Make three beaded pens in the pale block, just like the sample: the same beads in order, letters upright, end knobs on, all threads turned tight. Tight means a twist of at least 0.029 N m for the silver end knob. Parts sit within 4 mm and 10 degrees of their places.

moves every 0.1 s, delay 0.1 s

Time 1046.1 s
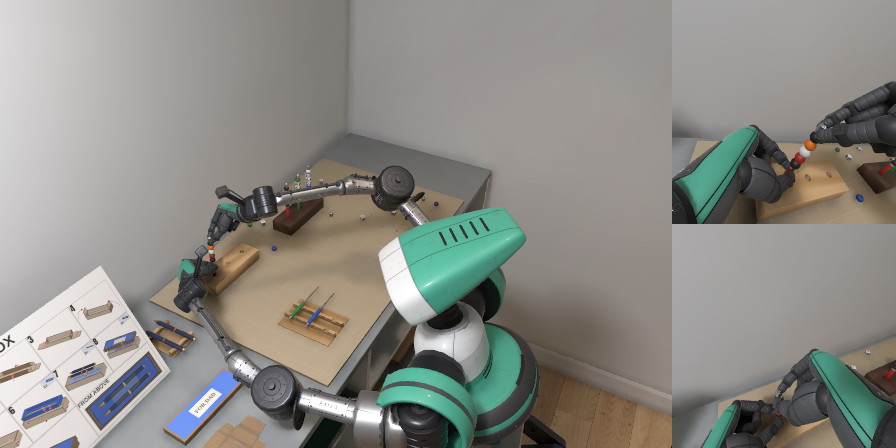C536 R419730553444581482470500595000t515536624i516558625m507544566r490540559l479540553e535698563 L416752551545550574585500448000t516463623i517445626m506455562r490457556l478458551e471743439

R500499495500533500500e472500459
R500499497500522500500m500501498r500501499l500501499e479504472 Lt504477490
R501499499500509500500
hold
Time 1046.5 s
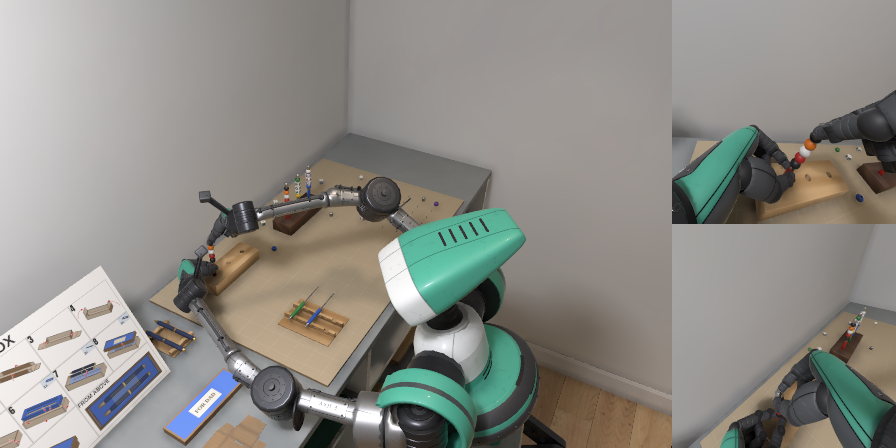C536 R419730552442581507512500599000t515536624i516558625m507544564r490541557l478541551e525697549 L416752550545550574585500448000t517463623i517444626m506455562r490457556l478458551e471743439

R501500500r499501499l500501500
Rt501506498i501493498
R500499499500497500500t500502499i500497499r500501500
R501499500500493500500t500499500i500501500r501499500l500499500
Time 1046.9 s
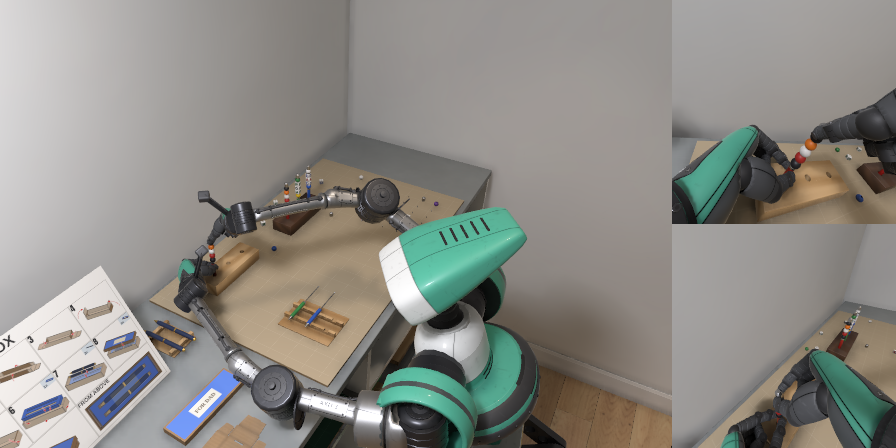C536 R419730552442581508513500599000t515536624i516558625m507545563r490542556l478542551e525697548 L416752551545550574585500448000t517463623i517444626m506455562r490457556l478458551e471743440

R501499503500480500500t500499500i500502500
R500499505500466500500t500499500i500502500
R500500505500458500500t500498500i499503500
R499500504500455500500t500496500i499504500e526517540
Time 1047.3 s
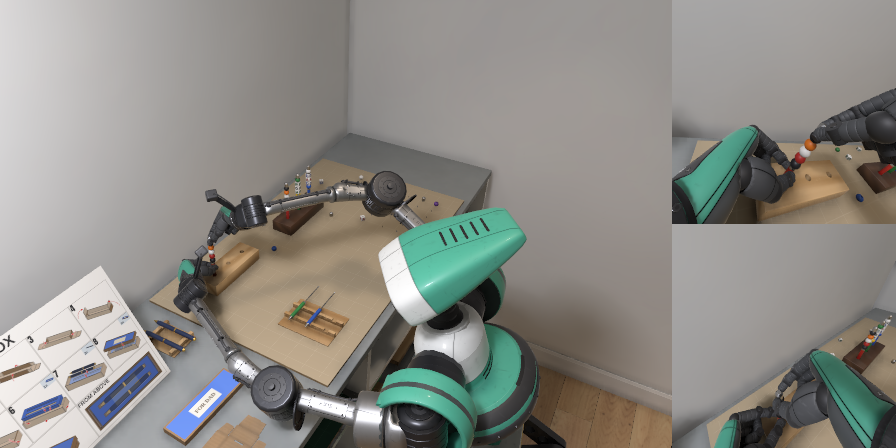C536 R418730552442581491484500599003t515534624i516560625m507545563r491541556l478541551e532698559 L416752550545550574585500448000t517463623i517444626m506455562r490457556l478458551e471743440

R498500503499455500500m500500501r500500501l501500501e517522531
R497499503499457500500m500499505r499500504l501500503
R497499504500462501500i500501500m500499504r499501505l501499503
R498500504500467501500m499499507r500499506l500498506
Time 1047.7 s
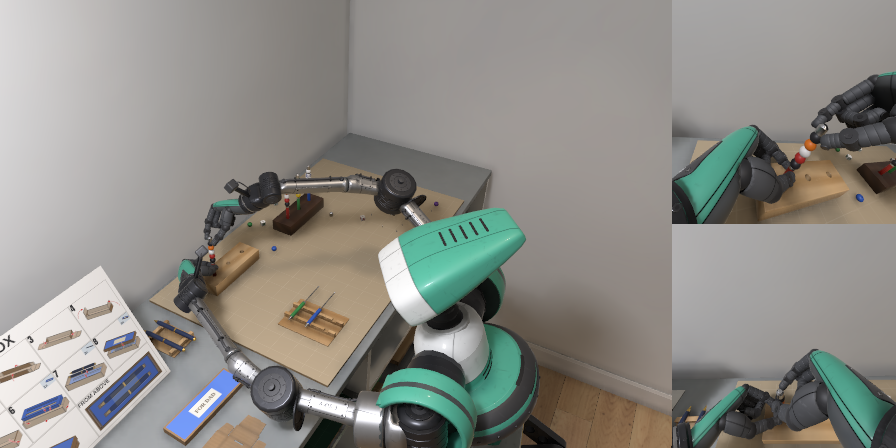C536 R418730552461582458428501569009t515530624i515564626m507544564r491541557l478541552e538707572 L416752550545550574586500448000t516463623i517444626m506455562r490457556l478458551e471743439

R499499502499478501500r500500504l500499503
R500500500499491501500m499501504l500500503
Rm500500502r500500502l501500502
Rm500500502r500500502
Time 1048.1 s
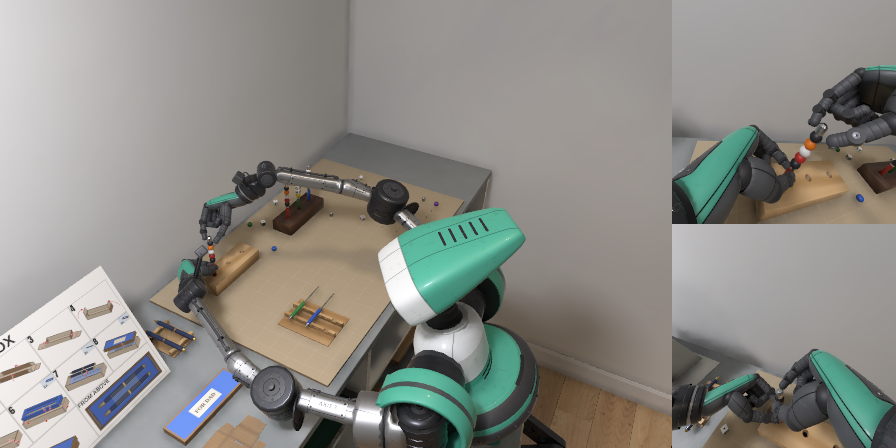C536 R418730553476581447409500542009t515530624i515564626m506543571r490541563l478539557e535714573 L416752551545550574585500448000t517463623i517444626m506455562r490457556l478458551e471743439

Rt500501500i500498500m500500503r500499503l500500502
R499499500t500505500i500494500
R498498500500501500500l500500501
Ri500494500
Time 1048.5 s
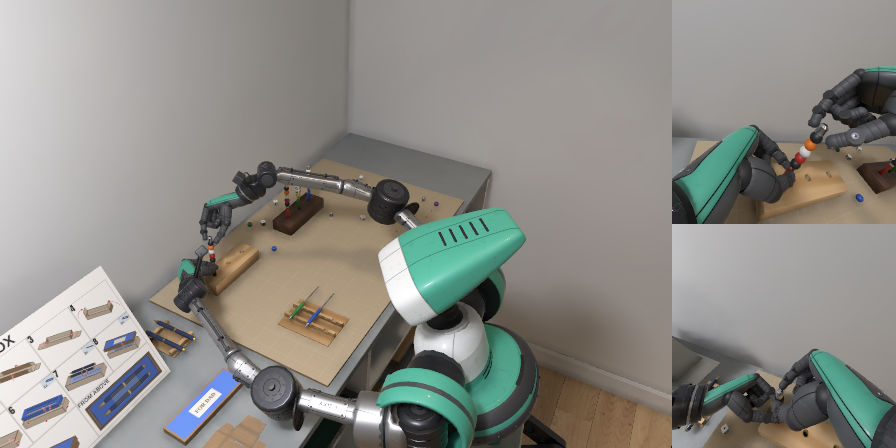C536 R418730553476581447409500542007t515531624i515563626m506543574r490540566l478539559e535714573 L416752551545550574585500448000t517463623i517444626m506455562r490457556l478458551e471743439

R500499500500502500500t500504500i501494500
R501499499500510500500t500501499i500497499 Lt503478491i504525488
R502499499500520500500t501505498i501494497m500500499r500500498l500500499e512483502
R504499498500529500500t501509497i501492496m500500497r500500497l501500497
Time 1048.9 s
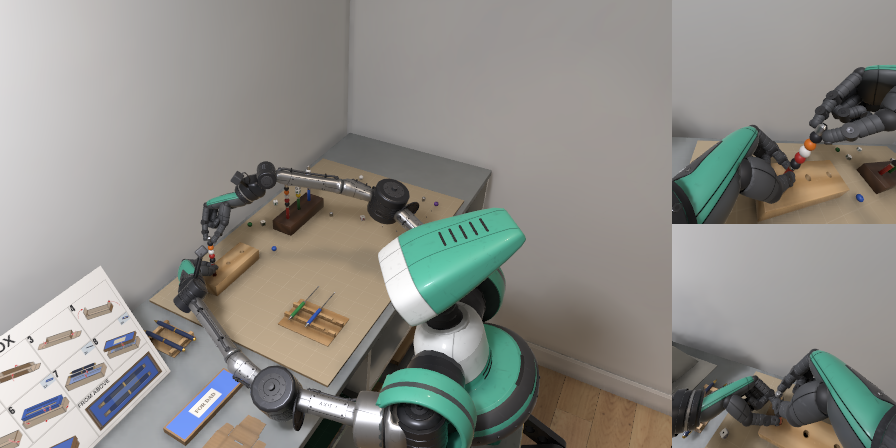C536 R417730553472581448412500548002t515534625i516558626m506544574r490540567l479539560e536713573 L416752551545550574585500448000t516463623i517445626m506455562r490457556l478458551e471743439

R504499496500536500500
R503500496500536500500i501493498m500500497r500500497e498474482
R502499497501532500500m500500497r500500497l501500497e492478478
R501499499501522500500t502508498m500500497
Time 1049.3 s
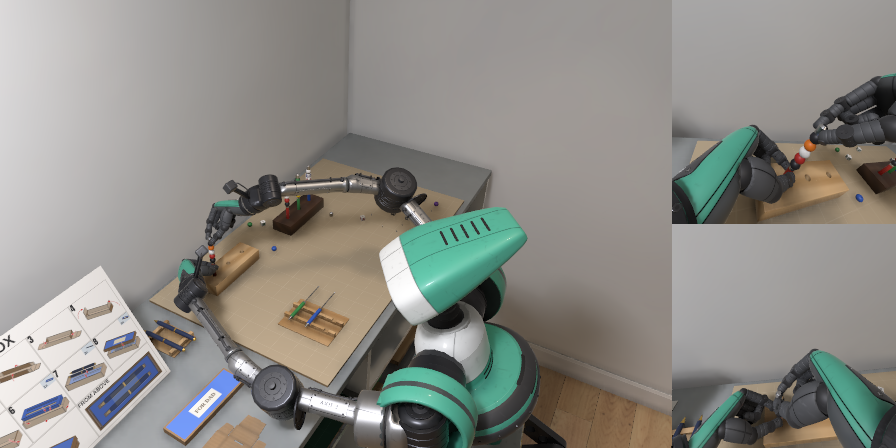C536 R418730553451581467445501583001t514535624i516557625m506544571r490540563l479539557e538702569 L416751551545550574585500448000t516463624i516445626m506455562r490457556l478458551e471743440

Rm500500497r500500497
R501499500m500500497r500500497l500500498
hold
Rm500500497r500501497l500501498
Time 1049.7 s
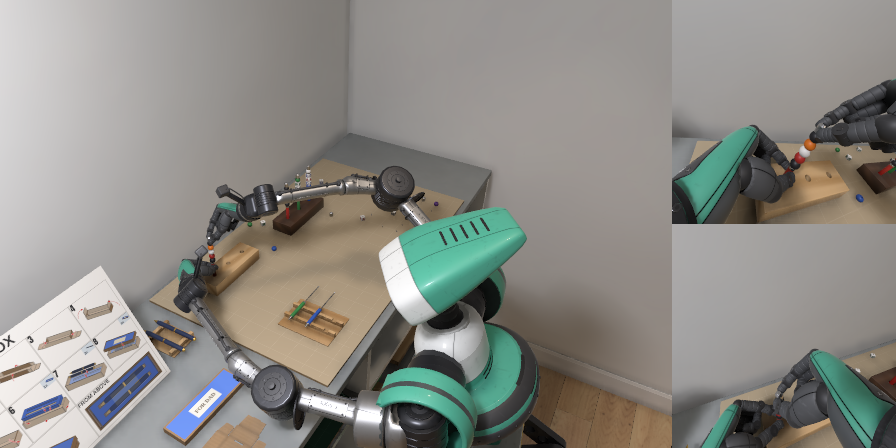C536 R418730553446581478462500592001t514535624i516557625m506544568r490540560l479539554e536699565 L416752551545550574585500448000t516463624i516445626m506455562r490457556l478458551e471743440

R500499499500501500500
R500499499500504500500
R501499498500516500500m500500497r499501499l500501499
R502499497500528500500e482490470
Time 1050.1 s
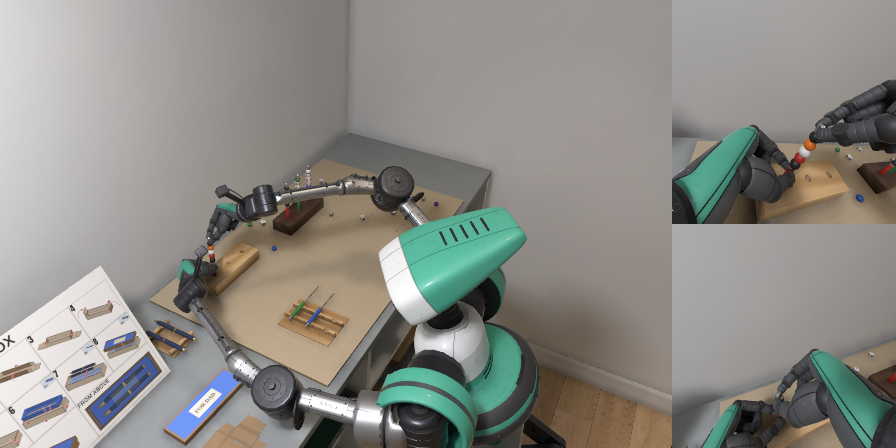C536 R418730553445581479464500593001t514535624i516557625m506544565r491541557l479540552e536699564 L416752551545550574586500448000t516463624i516445626m506455562r490457556l478458551e471743440

R501499495500534500500
R500498495500532500500m500501499r500501499l500501499
R500499497500519500500
R501499500501507500500
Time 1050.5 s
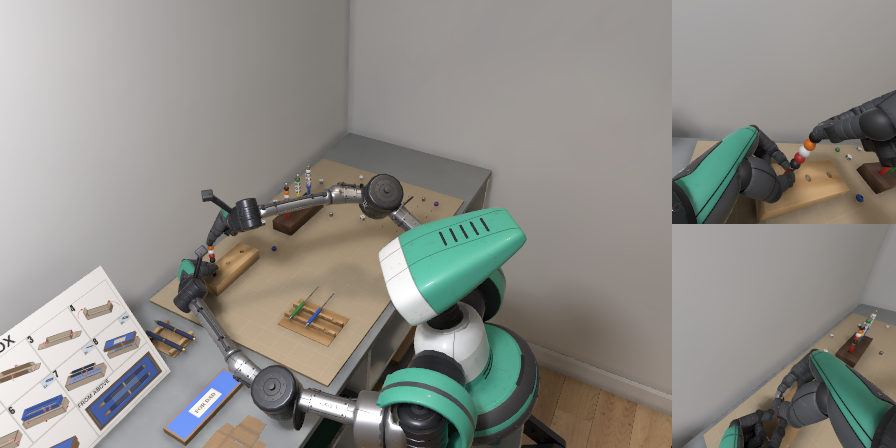C536 R418730552442581504507500600001t514535624i516557625m506545563r490541557l479541551e526697550 L416751550545550574585500448000t516463624i516445626m506455562r490457556l478458551e471743439

hold
R501499500
R500499499500499500500t502506498i501495498r500501500
R500499499500496500500t500502500i500499500r500501500
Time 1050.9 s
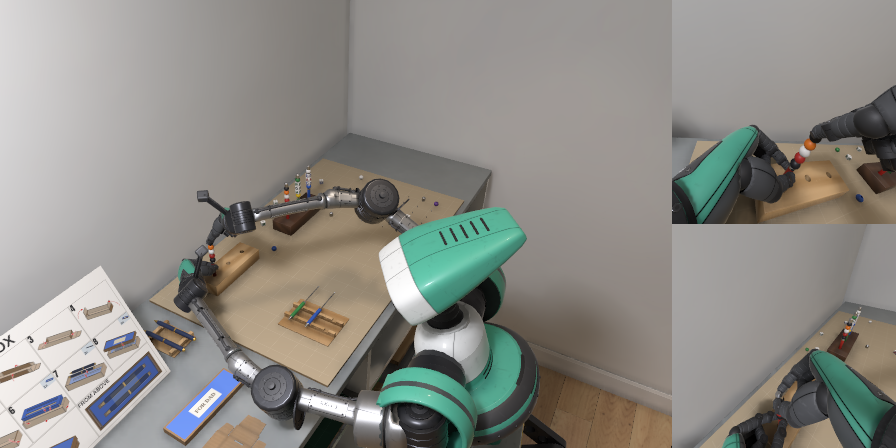C536 R418730553442581508514500599001t514535624i516557625m506545562r490542556l478542551e525697548 L416751551545550574585500448000t516463624i516445626m506455562r490457556l478458551e471743439

R501499501500491500500t500499500i500501500r500499500
R501499503500478500500t500498500i500501500r500499500e520497528
R500500505500465500500t500498500i500502500
R500500505499457500500t500498500i499503500e529510545
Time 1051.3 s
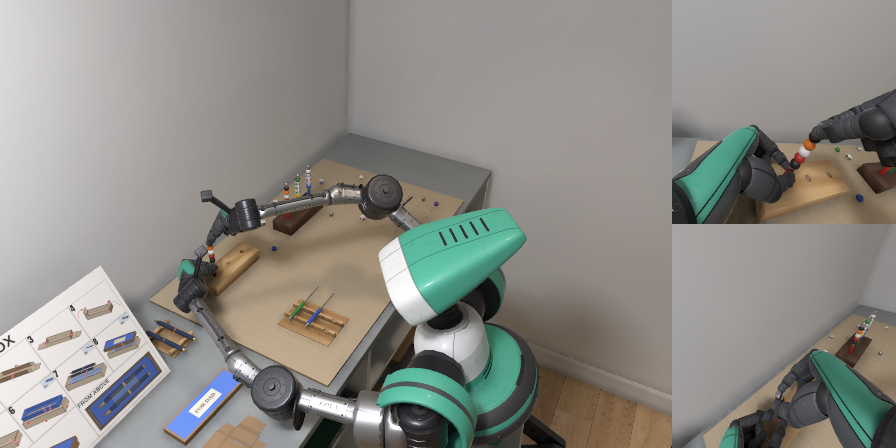C536 R418730552442581498496500600004t514533624i516558625m506545562r490542556l478542551e529696554 L416752550545550574585500448000t516463624i516445626m506455562r490457556l478458551e471743439

R499500504499454500500t500497500i499504500e524518540 Lt502477491
R498500503500455500500i499504500m500500502r500500502l500499501e514525531
R497500504500458500500t501499500m500500504r500500504l500499503
R497500504500463501500m500499505r500499503l501498506
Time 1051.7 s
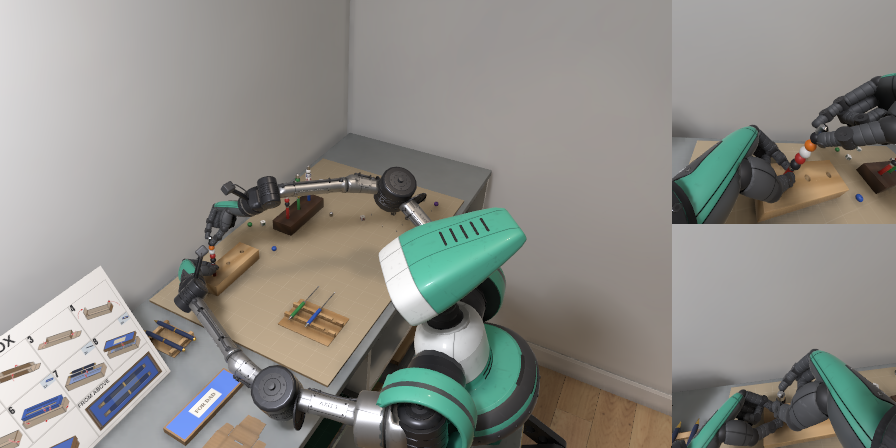C536 R418730553456582463437501577009t514530624i515562625m506545563r490542556l478542551e538703570 L416751551545550574585500448000t516463624i516445625m506455562r490457556l478458551e471743439

R497500503499469501500t501500500i500501500m500498508r500499506l500499504
R499500501499481501500m500499505
Rm500501504r500500504l500500502
Rm500500502r500500502
